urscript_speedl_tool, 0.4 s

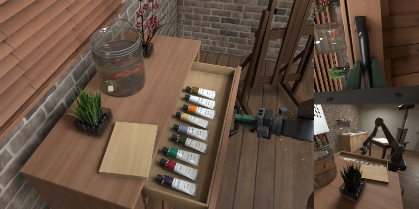R 263 741 624, -87 21 44, 19 98 -8, 17. Camera 1634, -4 72 70, 100 5 0

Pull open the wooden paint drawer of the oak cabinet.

speedl(in_tool([0.010, 0.013, -0.062, 0.00, 0.00, 0.00]), a=5)
rq_move(255)
